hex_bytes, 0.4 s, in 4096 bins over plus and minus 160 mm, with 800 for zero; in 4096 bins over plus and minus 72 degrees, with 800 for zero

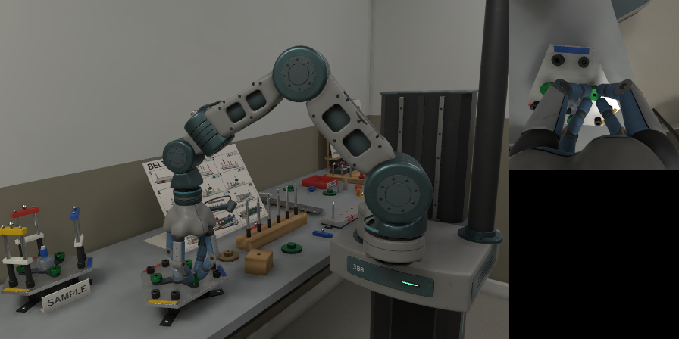R -150 400 804, 0 100 0, -36 0 -93, 18, tips 0 -19 158, 18 0 158, 0 18 158, -18 0 158. Base. Camera 492, -1 22 98, 100 4 0

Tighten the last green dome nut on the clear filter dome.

80080382C8008017F8F688008397E07918007CC8007997C88628007D1800800800
